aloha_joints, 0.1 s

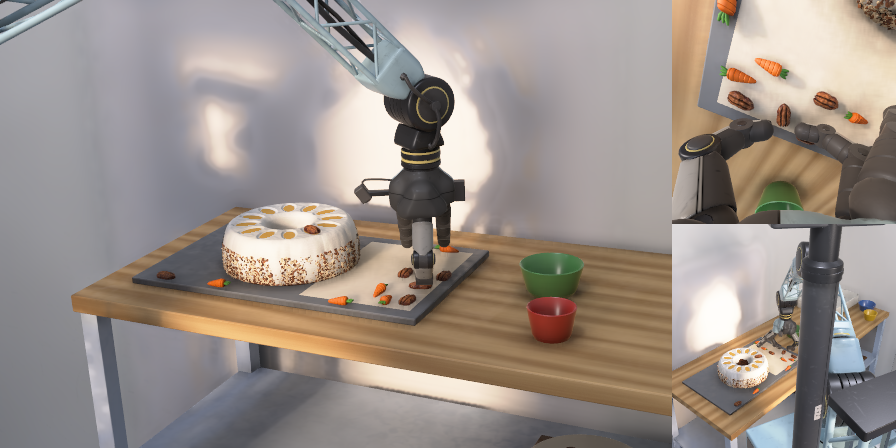R joints 21 61 5 76 -6 44 -59, 825 -252 33, 0 0 -100, 71 71 0, 25, tips 0 -25 158, 30 125 157, 0 23 160, -30 125 157. Torso joints 606. Base. Camera -303 -1434 669, 60 74 -32, 76 -64 -6
[0.371, 1.059, 0.087, 1.321, -0.106, 0.767, -1.035, 0.17, 0.000, -0.025, 0.158, 0.030, 0.125, 0.157, 0.000, 0.023, 0.160, -0.030, 0.125, 0.157, 0.606, 0.000, 0.000, 0.000]

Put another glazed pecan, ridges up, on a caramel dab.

[0.363, 1.081, 0.075, 1.311, -0.094, 0.752, -1.040, 0.14, 0.000, -0.021, 0.158, 0.030, 0.125, 0.157, 0.000, 0.020, 0.160, -0.030, 0.125, 0.157, 0.606, 0.000, 0.000, 0.000]
